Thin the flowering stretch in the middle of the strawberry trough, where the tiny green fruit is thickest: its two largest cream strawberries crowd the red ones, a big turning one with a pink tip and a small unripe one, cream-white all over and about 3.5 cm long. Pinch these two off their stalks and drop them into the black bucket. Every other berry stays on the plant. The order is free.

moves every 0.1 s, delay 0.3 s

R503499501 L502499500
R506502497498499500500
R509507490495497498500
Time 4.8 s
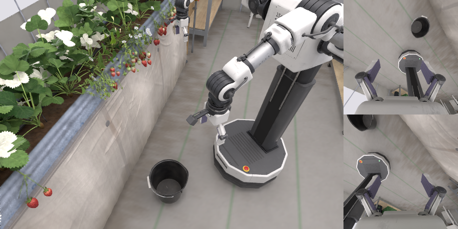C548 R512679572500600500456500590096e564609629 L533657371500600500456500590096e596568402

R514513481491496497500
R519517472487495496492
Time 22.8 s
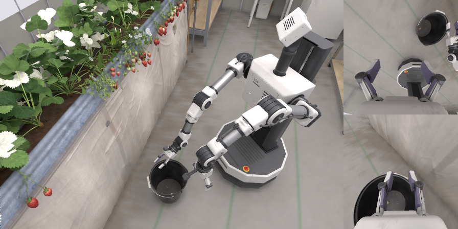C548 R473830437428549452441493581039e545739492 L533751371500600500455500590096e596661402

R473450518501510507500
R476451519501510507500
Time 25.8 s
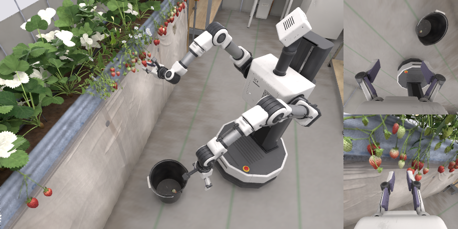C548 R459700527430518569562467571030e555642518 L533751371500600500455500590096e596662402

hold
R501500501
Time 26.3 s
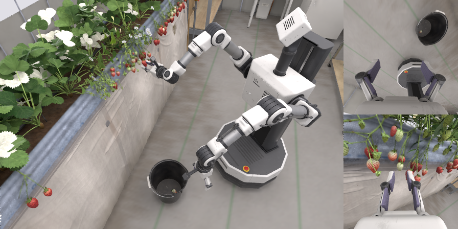C548 R458699528431517570563467570030e554643519 L533751371500600500455500590096e596661402

R486504515500499499500
R486504516
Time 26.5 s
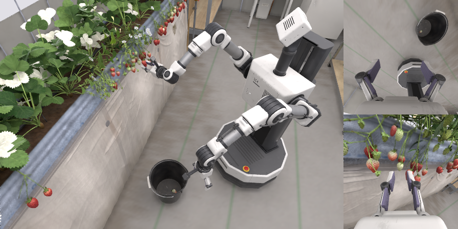C548 R458699528431517570563467570030e554643519 L533751371500600500455500590096e596661402

R488503514
R489502512
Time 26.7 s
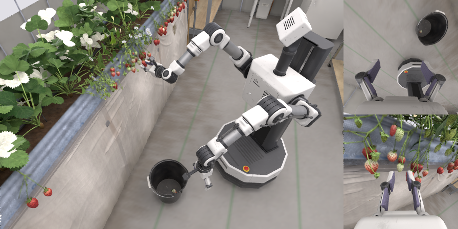C548 R456700530431517570563467570030e552645521 L533751371500600500455500590096e596661402

R491501510
R493501509
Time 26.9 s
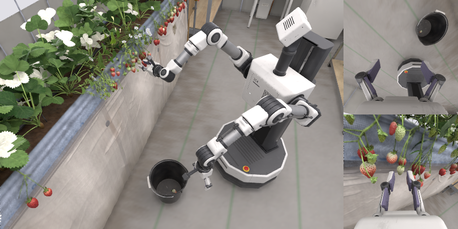C548 R453701534431518570562466571030e549646524 L533751371500600500455500590096e596661402

R496500505
hold
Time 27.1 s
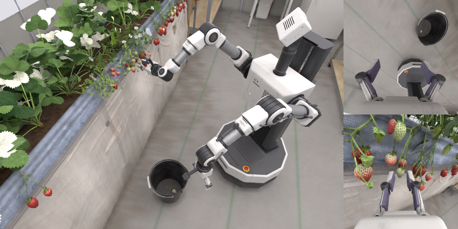C548 R450702536431518570562466571030e547647526 L533751371500600500455500590096e596661402

hold
R502499500500500500487
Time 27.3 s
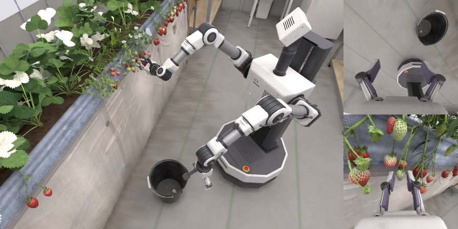C548 R448702538431518570562466571030e546648528 L533751371500600500455500590096e596661402

hold
hold
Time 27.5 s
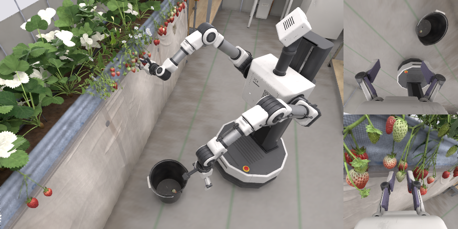C548 R448702539431518570562466571030e545648528 L533751371500600500455500590096e596661402

hold
hold
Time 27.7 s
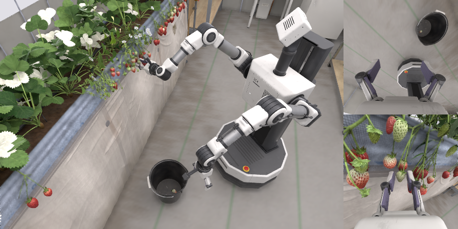C548 R448702538431518570562466571030e545648528 L533751371500600500455500590096e596661402

hold
hold
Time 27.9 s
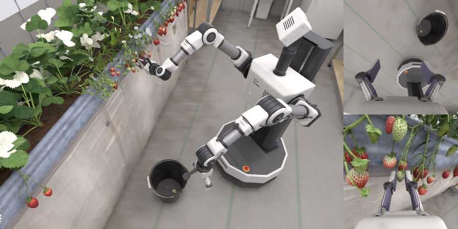C548 R448702539431518570562466571020e546648528 L533751371500600500455500590096e596661402

hold
R502499499
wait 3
R505502496
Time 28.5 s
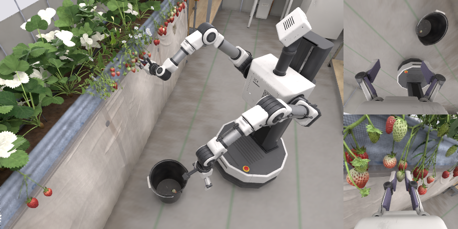C548 R448702538431518570562466571020e546648528 L533751371500600500455500590096e596661402

R509504492
R514507486500498500500
R519508481500496499500
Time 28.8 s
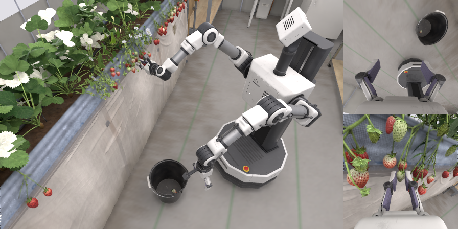C548 R448702538431518570562466571020e546648528 L533751371500600500455500590096e596661402

R525507475499492498500
R529509470498488496500
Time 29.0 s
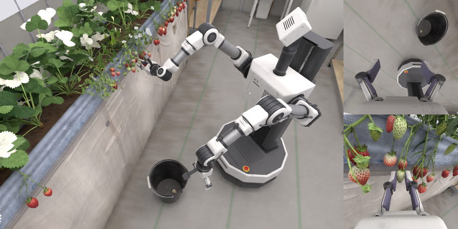C548 R450703537431518570562466571020e546648527 L533751371500600500455500590096e596661402

R527518467497486495500
R523529466497485495500
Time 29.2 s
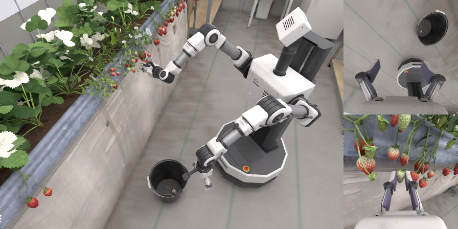C548 R453705533429518568560466572020e549647524 L533751371500600500455500590096e596662402

R516540467497485495500
R511546469497485495500
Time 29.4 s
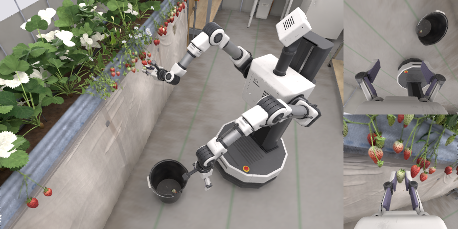C548 R459707527424520561553465577020e554643520 L533751371500600500455500590096e596661402

R509549470497485495500
R509549470498484494500
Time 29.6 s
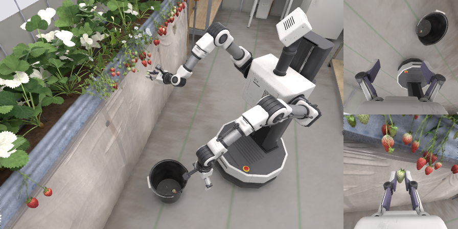C548 R464713519418524552543465583020e558642515 L533751371500600500455500590096e596662402

R509549470498483494500
R509549470497483494500
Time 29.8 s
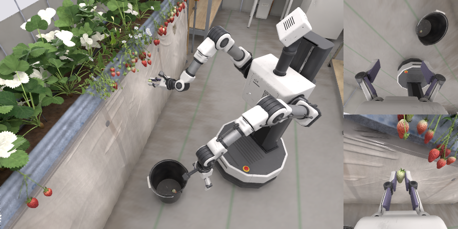C548 R466722513414528543533465588020e558645510 L533751371500600500455500590096e596662402

R509549470497483495500
R509549470497483495500
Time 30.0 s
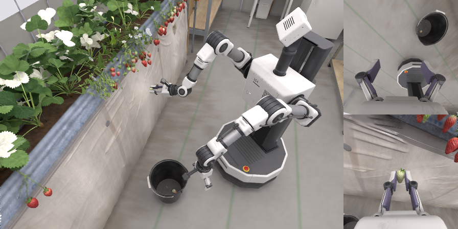C548 R468733506411531534522465591020e556649505 L533751371500600500455500590096e596662402

R509549470497483494500
R509549469497483494500
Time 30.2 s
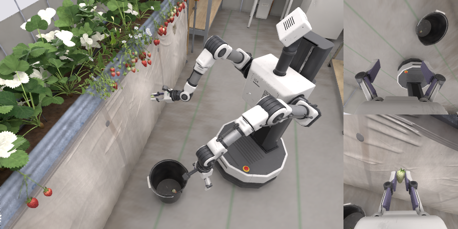C548 R470743500409535522510466594020e554654502 L533751371500600500455500590096e596661402

R509549469497482494500
R510549470497482494500
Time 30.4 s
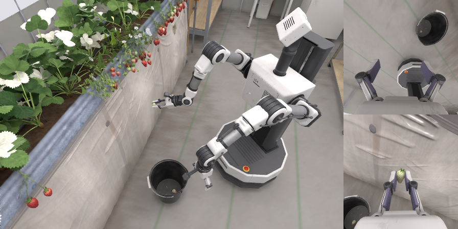C548 R471753494408538511498468595020e552660499 L533751371500600500455500590096e596661402

R510549470496482494500
R510548470496482495500
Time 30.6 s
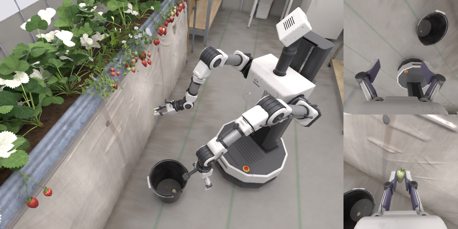C548 R473763487409542500486470594020e549666497 L533751371500600500455500590096e596661402

R510548470497482495500
R510548470497482494500
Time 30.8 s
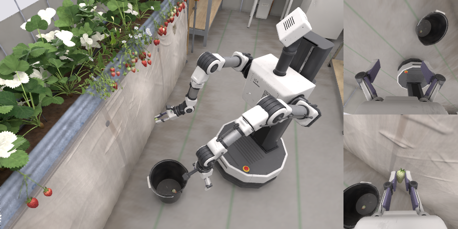C548 R475774481412546488473472592020e546673495 L533751371500600500455500590096e596661402

R510548470497482494500
R510548471497482495500
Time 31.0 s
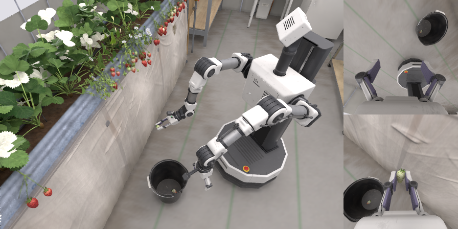C548 R477784474416549476461476589020e542681495 L533751371500600500455500590096e596661402

R510548471497483495500
R510548471497483495500
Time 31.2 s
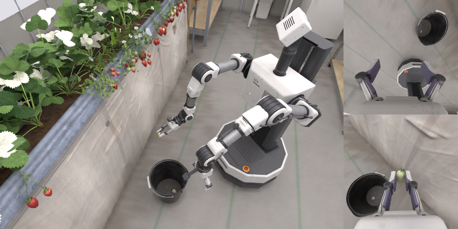C548 R479794468422552465449479584020e540690495 L533751371500600500455500590096e596661402

R510548470497483495500
R510547471497483495500
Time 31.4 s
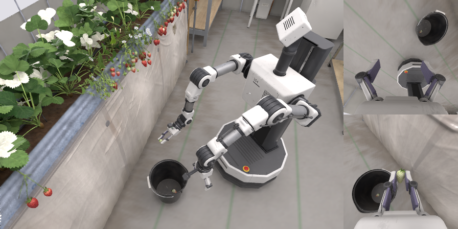C548 R481804462428554455439483577020e538699495 L533751371500600500455500590096e596661402

R510547472497484495500
R510547472498484495500
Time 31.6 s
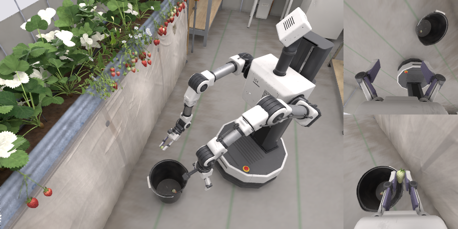C548 R483815455436555446430486570020e536709496 L533751371500600500455500590096e596661402

R510545473498485495500
R510541475498486496500
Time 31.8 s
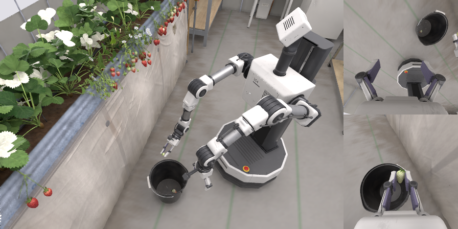C548 R485825449445556438421491561020e536720497 L533751371500600500455500590096e596661402

R508533481498489497500
R506523488498493498500
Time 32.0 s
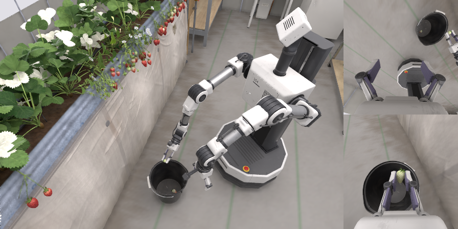C548 R487835442455557432415495552020e538732499 L533751371500600500455500590096e596661402

R503510496499497500500
R501502500
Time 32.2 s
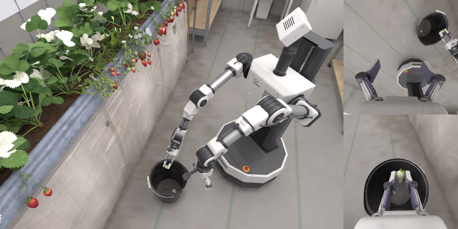C548 R489844437464558427410498543020e542745501 L533751371500600500455500590096e596661402

hold
hold
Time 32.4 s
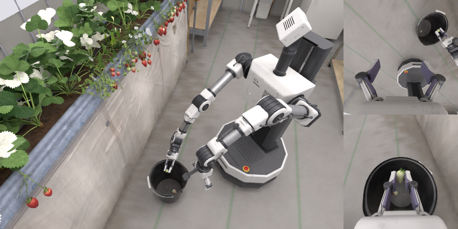C548 R490850433469557424407501538020e546756504 L533751371500600500455500590096e596661402

hold
hold
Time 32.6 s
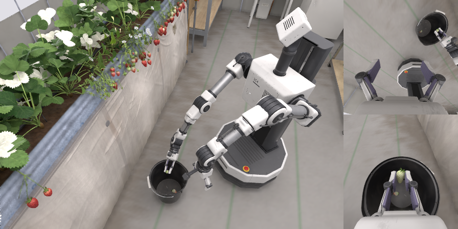C548 R490851433470557424407500537020e548759504 L533751371500600500455500590096e596661402

R501497502
hold
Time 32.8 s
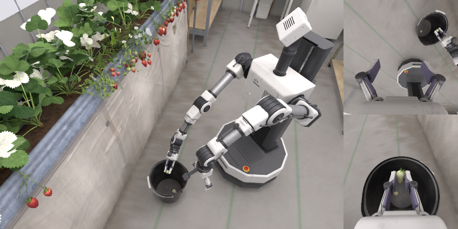C548 R490851433469557424407500537020e548759504 L533751371500600500455500590096e596661402

R502497502
hold
hold
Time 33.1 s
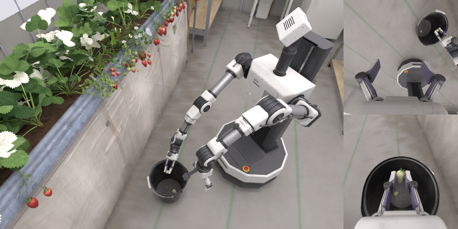C548 R490851433469557424407500537020e548759504 L533751371500600500455500590096e596661402

hold
R501498501500500500522
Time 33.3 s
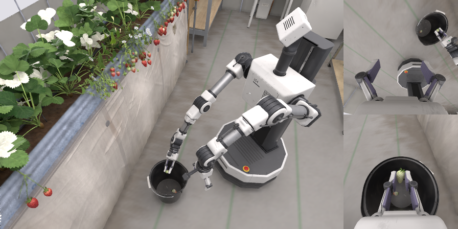C548 R490851433469557424407500537020e547759504 L533751371500600500455500590096e596661402

hold
hold
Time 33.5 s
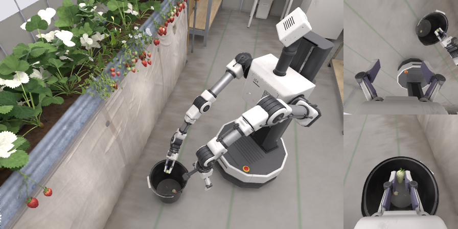C548 R490851433469557424407500537020e547758504 L533751371500600500455500590096e596661402

hold
R500493503500500500540
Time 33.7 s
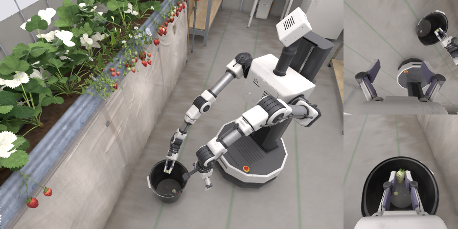C548 R490851433469557424407500537027e547758504 L533751371500600500455500590096e596661402

R497483507500500500540
R493469512500500500540
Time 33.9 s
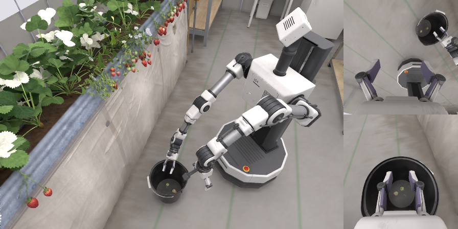C548 R490851433469557424407500537042e547758504 L533751371500600500455500590096e596661402

R489457517500500500520
R487451519
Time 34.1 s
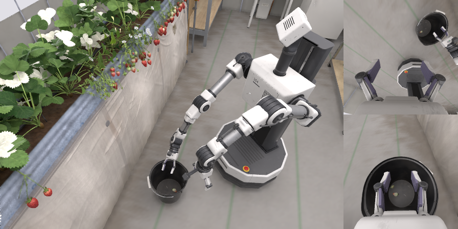C548 R489849434469557424407500537064e547757504 L533751371500600500455500590096e596661402

R487450519
R488457517
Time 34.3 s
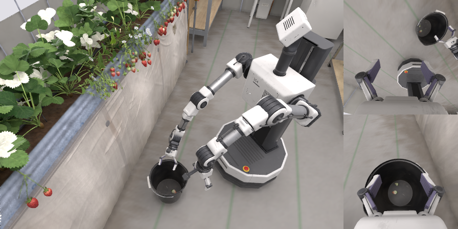C548 R487842437469557424407500538095e542748503 L533751371500600500455500590096e596661402

R491468512
R495480507
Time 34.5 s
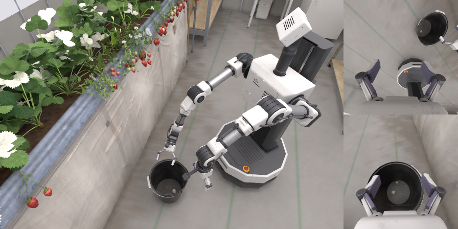C548 R485832441469557424407500538096e536735503 L533751371500600500455500590096e596661402

R498490503
hold
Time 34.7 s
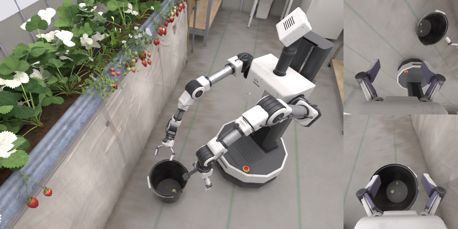C548 R482824444469557424407500538096e533725504 L533751371500600500455500590096e596661402

hold
hold
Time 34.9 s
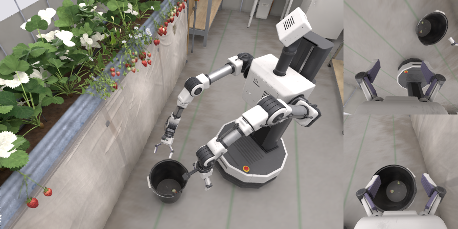C548 R481821445469557424407500538096e532720505 L533751371500600500455500590096e596661402

hold
hold
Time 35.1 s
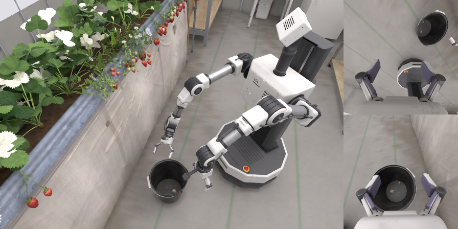C548 R481820445469557424407500537096e532720505 L533751371500600500455500590096e596661402

R501500500
hold
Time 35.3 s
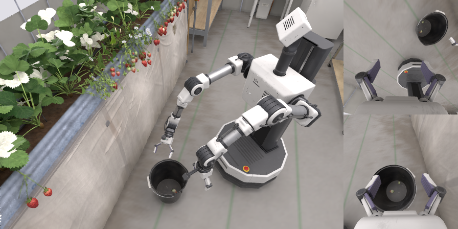C548 R481820445469557424407500537096e532720505 L533751371500600500455500590096e596661402

hold
hold
